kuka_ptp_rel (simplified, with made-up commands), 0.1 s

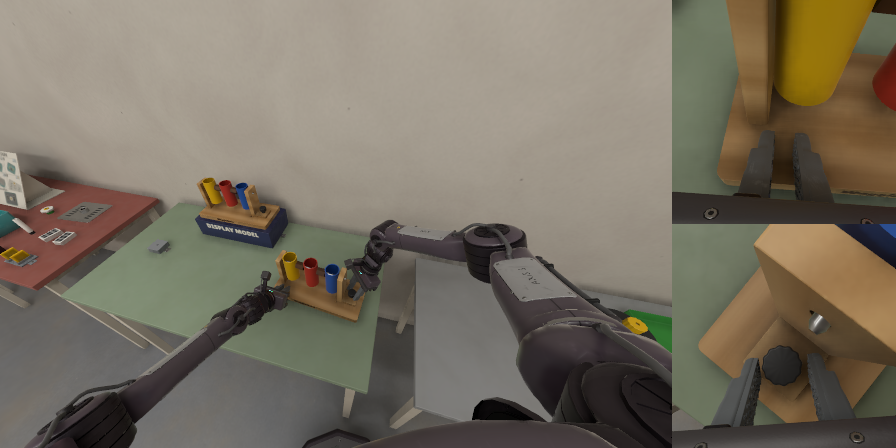R joints 68 35 -103 57 -52 21 -162, 537 -211 62, -5 39 -92, 99 12 0, 37. L joints 39 19 -73 55 -7 -8 -128, 638 28 38, 63 -45 -63, -59 -81 0, 14. Torso joints 880. Base. Camera 135 -26 798, 71 -21 -68, -28 -96 0

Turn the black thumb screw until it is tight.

R: PTP_REL {A1 0.07, A2 -0.25, A3 -0.20, A4 -0.36, A5 -0.17, A6 0.33, A7 -0.52}
L: PTP_REL {A1 -0.03, A2 0.04, A3 -0.01, A4 0.10, A5 0.03, A6 -0.05, A7 -0.01}
